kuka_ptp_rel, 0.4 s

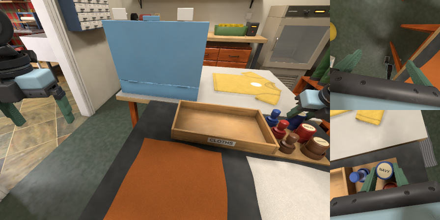R joints 138 76 -94 101 -106 76 -135, 582 -501 879, 47 -16 -87, -32 -95 0, 39. L joints 153 47 -101 94 109 -98 47, 540 272 953, 0 0 -100, 0 -100 0, 110. Torso joints 261. Base. Camera 244 -7 1177, 81 -7 -59, -9 -100 0

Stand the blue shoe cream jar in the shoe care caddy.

R: PTP_REL {A1 -0.89, A2 0.25, A3 -0.29, A4 0.33, A5 -0.55, A6 -1.01, A7 0.43}
R: GRIP(29.4)
